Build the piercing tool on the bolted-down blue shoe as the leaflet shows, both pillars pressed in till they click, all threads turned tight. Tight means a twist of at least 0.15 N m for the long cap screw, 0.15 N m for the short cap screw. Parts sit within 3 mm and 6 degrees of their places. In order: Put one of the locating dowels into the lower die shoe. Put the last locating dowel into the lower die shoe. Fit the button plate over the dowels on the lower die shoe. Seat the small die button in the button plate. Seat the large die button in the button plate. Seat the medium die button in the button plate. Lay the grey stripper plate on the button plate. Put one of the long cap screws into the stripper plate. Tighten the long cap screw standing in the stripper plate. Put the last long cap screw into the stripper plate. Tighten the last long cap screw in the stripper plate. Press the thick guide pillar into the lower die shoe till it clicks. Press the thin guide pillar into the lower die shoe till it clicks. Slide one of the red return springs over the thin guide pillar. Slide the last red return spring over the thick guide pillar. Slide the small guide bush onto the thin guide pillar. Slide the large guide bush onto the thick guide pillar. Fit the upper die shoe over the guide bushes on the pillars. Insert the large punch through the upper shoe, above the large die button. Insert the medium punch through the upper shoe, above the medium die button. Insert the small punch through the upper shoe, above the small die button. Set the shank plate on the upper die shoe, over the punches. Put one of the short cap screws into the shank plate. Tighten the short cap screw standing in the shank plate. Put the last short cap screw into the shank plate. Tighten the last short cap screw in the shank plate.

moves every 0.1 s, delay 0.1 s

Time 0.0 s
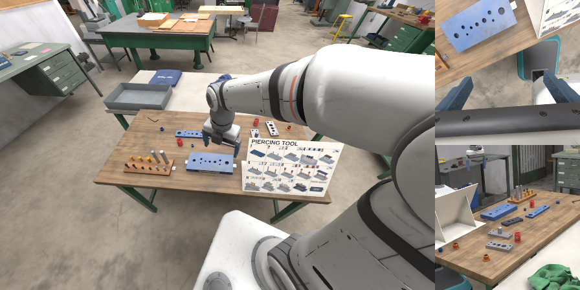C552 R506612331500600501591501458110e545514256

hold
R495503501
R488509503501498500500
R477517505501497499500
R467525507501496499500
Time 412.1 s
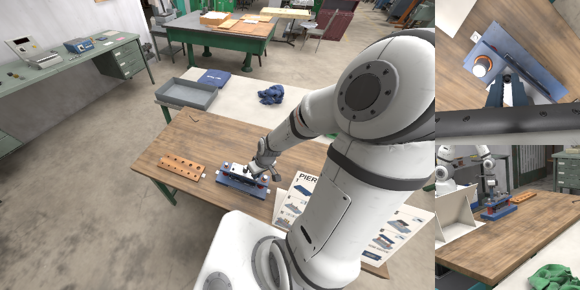C552 R549659325500600500405500470011e550520280

R501500500500503499500
hold
hold
R500500500500500500510
hold
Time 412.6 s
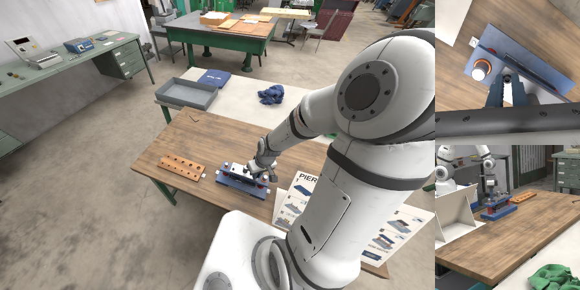C552 R549659325500600500404500473011e550520280

hold
hold
R501500500500498500500
R500499500500481500500
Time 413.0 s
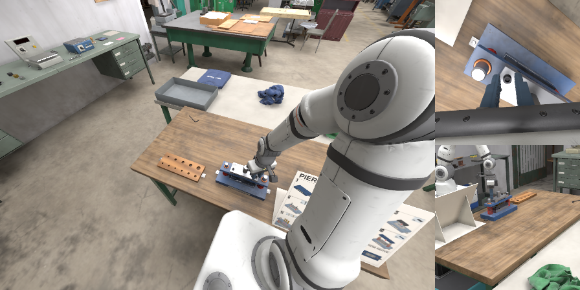C552 R549660325500600500404500472021e550520280

R500498500500460500500
R500499500500448500500
R500500500500445501500
R500500500500444501500
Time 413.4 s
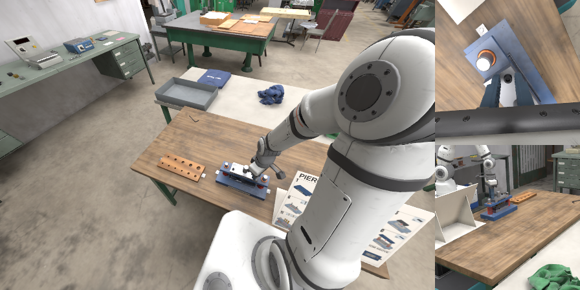C552 R549659326500600500436500424021e550520280

R500500500500444501500
R500500499500444501500
R500500500500444500500
R500499500500445500500
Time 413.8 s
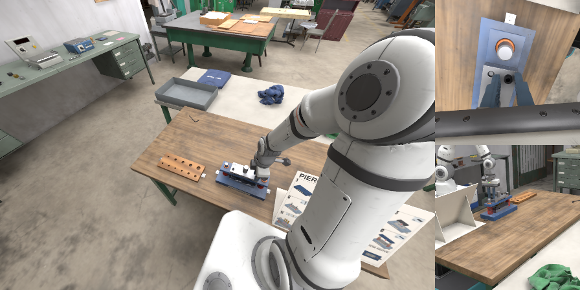C552 R549659325500600500513500401021e550520280

R500499500500445501500
R500500500500444501500
R500500500500444500500
R500500500500444500500
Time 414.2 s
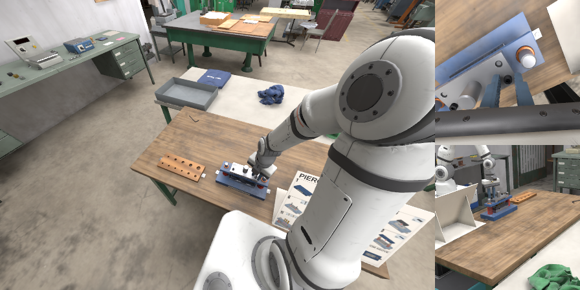C552 R549659326500600500581500442021e550520279

R500500500500444501500
R500500500500445501500
R500500500500445500500
R500500500500444500500
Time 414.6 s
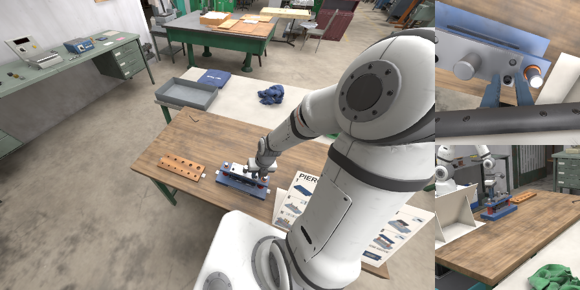C552 R549659326500600500598500520021e550520279

R500500499500444500500
R500500500500444500500
R500500500500444500500
R500500500500445501500
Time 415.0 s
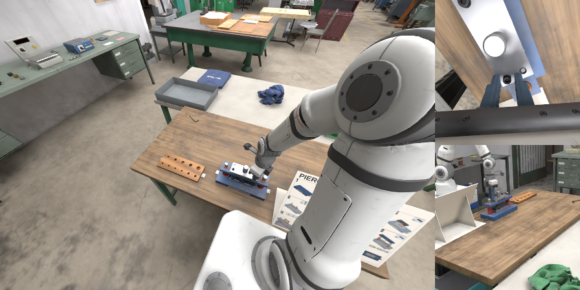C552 R549659326500600500552500586021e550520280

R500499500500445501500
R500499500500444500500
R500500500500444500500
R500500500500444501500
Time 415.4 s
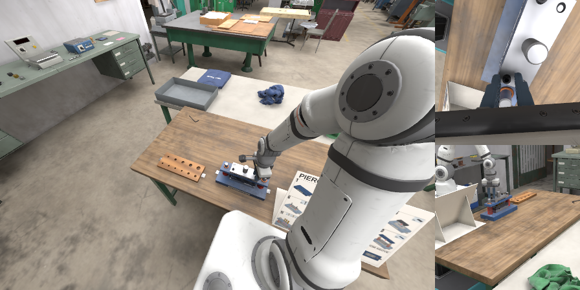C552 R549659326500600500472500596021e550520280

R500500500500444501500
R500500500500445500500
R500500499500446500479
R500500500500463500500
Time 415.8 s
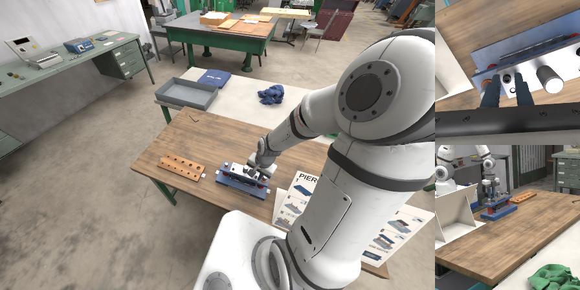C552 R549659326500600500411500545021e550520280

R500500500500485500500
hold
R500500500500501500500
R500500500500520500500
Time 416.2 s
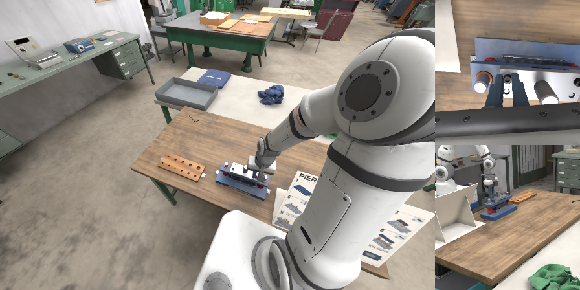C552 R549659325500600500403500523012e550520280

R500500500500544500500
R500500500500557500500
R500500500500559499500
R500500500500560499500
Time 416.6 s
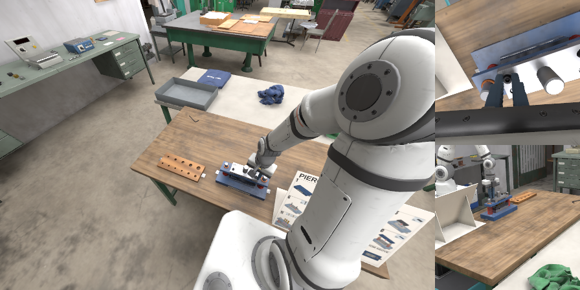C552 R549659325500600500436500577012e550520280

R500500501500560499500
R500500501500560499500
R500500501500560499500
R500500501500560499500
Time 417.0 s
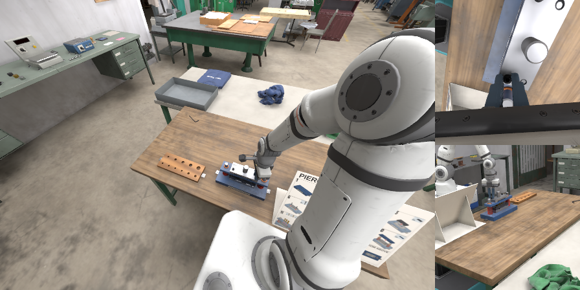C552 R549659325500600500519500598012e550520280

R500500501501560500500
R500500501501560499500
R500500501500560499500
R500500501500559499500
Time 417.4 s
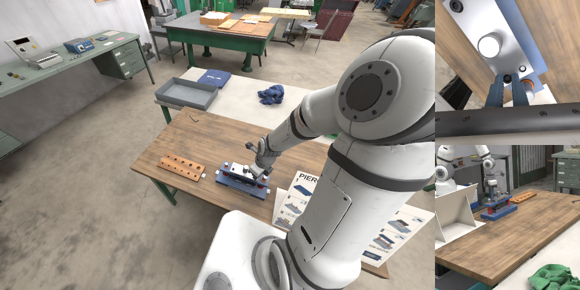C552 R549659325500600500588500547012e550520280

R500500501501560500500
R500500501501560500500
R500500501500560500500
R500500501500560499500
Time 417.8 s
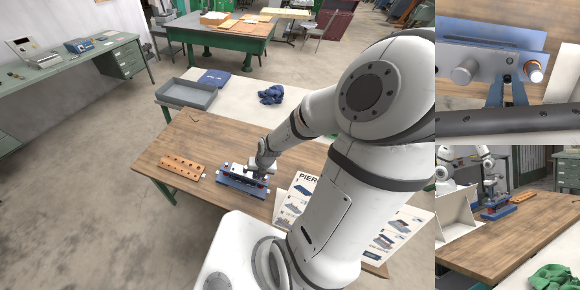C552 R549659325500600500593500462012e550520280

R500500501500560499500
R500500501500560499500
R501500501500560499500
R501500501500560499500
